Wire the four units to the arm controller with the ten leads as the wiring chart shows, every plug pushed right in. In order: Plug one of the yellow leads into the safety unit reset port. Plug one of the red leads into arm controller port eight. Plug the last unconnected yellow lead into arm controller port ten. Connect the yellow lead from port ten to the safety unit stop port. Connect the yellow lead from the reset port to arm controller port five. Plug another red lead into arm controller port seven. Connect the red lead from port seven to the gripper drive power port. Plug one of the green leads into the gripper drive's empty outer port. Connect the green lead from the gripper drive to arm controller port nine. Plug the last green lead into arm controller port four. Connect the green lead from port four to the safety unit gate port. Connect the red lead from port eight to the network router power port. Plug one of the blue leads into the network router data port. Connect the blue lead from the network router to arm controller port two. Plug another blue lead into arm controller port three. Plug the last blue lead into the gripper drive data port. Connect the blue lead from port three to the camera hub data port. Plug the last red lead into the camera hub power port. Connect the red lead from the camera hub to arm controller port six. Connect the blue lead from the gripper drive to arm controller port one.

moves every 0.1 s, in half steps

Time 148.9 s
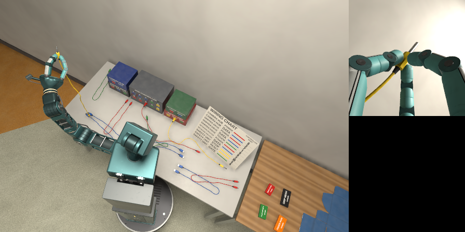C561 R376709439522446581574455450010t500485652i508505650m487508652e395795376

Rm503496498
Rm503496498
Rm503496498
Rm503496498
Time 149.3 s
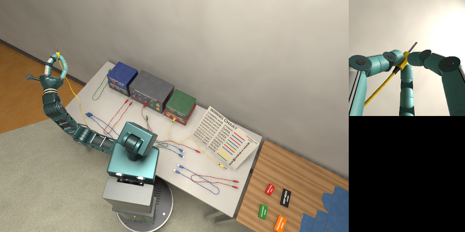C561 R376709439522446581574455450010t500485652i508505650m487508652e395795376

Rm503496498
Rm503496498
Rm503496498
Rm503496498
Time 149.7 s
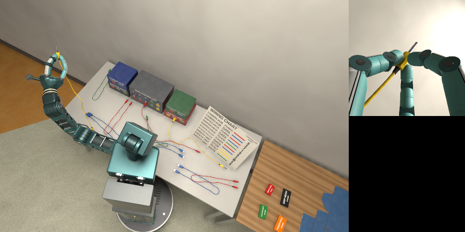C561 R376709439522446581574455450010t500485652i508505650m487508652e395795376

Rm503496498
Rm503496498
Rm503496498
Rm503496498
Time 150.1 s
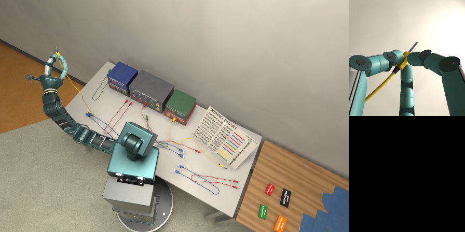C561 R376709439522446581574455450010t500485652i508505650m487508652e395795376

Rm502496498
Rm502496498
Rm502496498
Rm503496498
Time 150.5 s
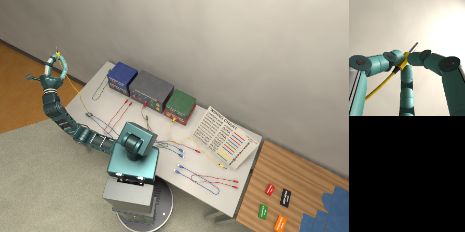C561 R376709439522446581574455450010t500486652i508505650m487508652e395795376

Rm503496498
Rm503496498
Rm503496498
Rm503496498
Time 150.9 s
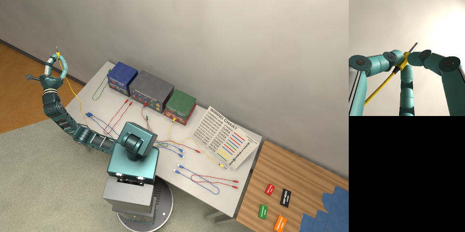C561 R376709439522446581574455450010t500486652i508505650m487508652e395795376

Rm502496498
Rm502496498
Rm502496498
Rm502496499
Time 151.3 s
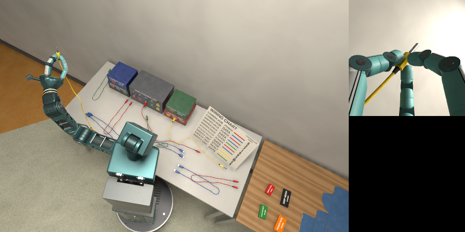C561 R376709439522446581574455450010t500486652i508505650m486508651e395795376

Rm502496499
Rm503496499
Rm503496498
Rm503496498
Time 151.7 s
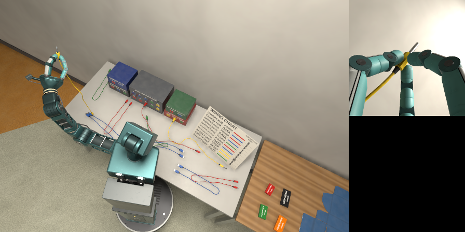C561 R376709439522446581574455450010t500486652i508505650m486508652e395795376

Rm503496498
Rm503496498
Rm503496498
Rm503496498
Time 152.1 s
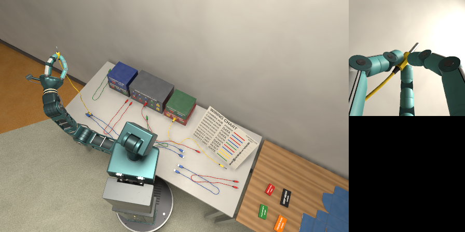C561 R376709439522446581574455450010t500486652i508505650m487508652e395795376

Rm503496498
Rm503496498
Rm503496498
Rm503496498
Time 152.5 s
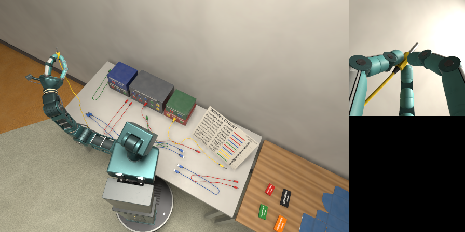C561 R376709439522446581574455450010t500486652i508505650m487508652e395795376

Rm503496498
Rm503496498
Rm503496499
Rm503496499
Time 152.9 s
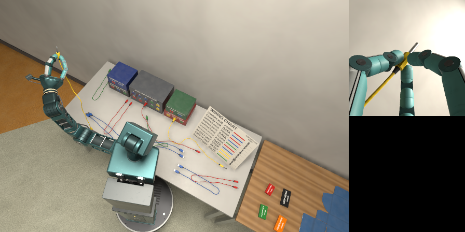C561 R376709439522446581574455450010t500486652i508505650m486508652e395795376

Rm503496498
Rm503496498
Rm503496498
Rm503496498
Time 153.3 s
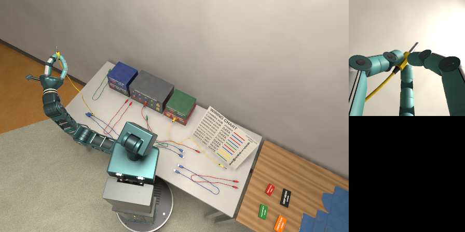C561 R376709439522446581574455450010t500486652i508505650m487508652e395795376

Rm503496498
Rm503496498
Rm503496498
Rm503496498
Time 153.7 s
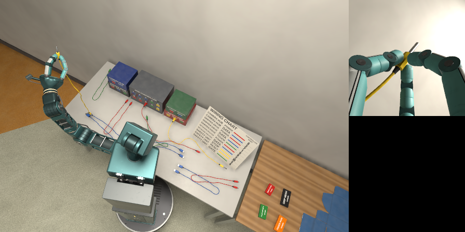C561 R376709439522446581574455450010t500486652i508505650m487508652e395795376

Rm503496498
Rm503496498
Rm502496498
Rm502496498
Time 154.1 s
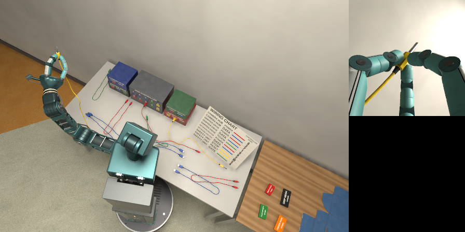C561 R376709439522446581574455450010t500486652i508505650m487508652e395795376

Rm503496498
Rm503496498
Rm503496498
Rm503496498
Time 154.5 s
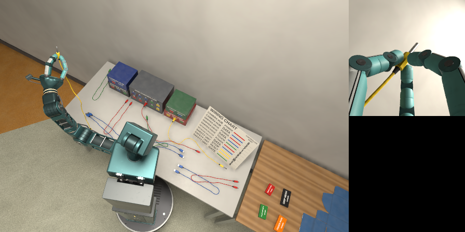C561 R376709439522446581574455450010t500486652i508505650m486508652e395795376

Rm503496499
Rm503496499
Rm503496498
Rm503496498
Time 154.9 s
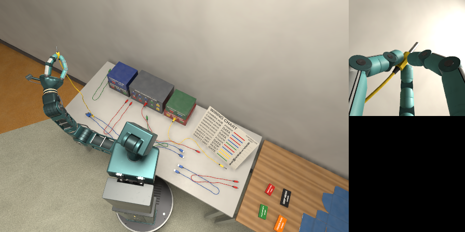C561 R376709439522446581574455450010t500486652i508505650m487508652e395795376

Rm503496498
Rm503496498
Rm503496498
Rm503496498
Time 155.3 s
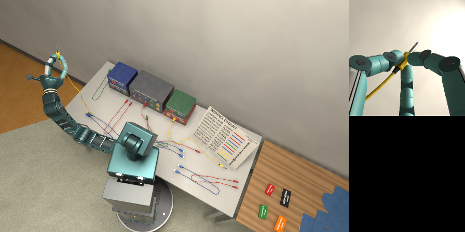C561 R376709439522446581574455450010t500486652i508505650m487508652e395795376

Rm502496498
Rm502496498
Rm503496498
Rm503496498
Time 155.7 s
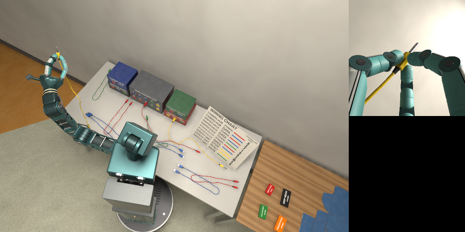C561 R376709439522446581574455450010t500486652i508505650m486508652e395795376

Rm503496499
Rm503496499
Rm503496498
Rm503496498
